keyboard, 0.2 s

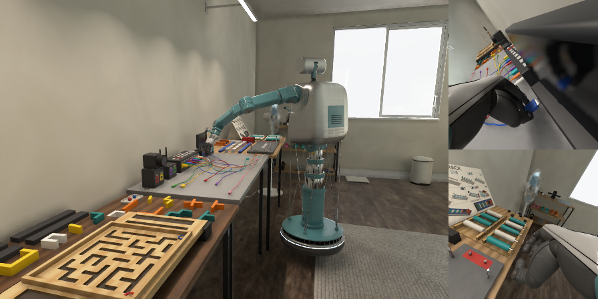R 559 248 2690, -41 90 12, 27 0 96, 9, tips 18 30 106, 18 64 108, 6 43 74. L -117 388 2025, -15 99 6, 30 -2 96, 10, tips 15 -33 124, 21 -61 126, 5 -55 125. Base. Camera 436, 0 18 98, 100 0 0

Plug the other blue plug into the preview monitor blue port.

L> a3 x10
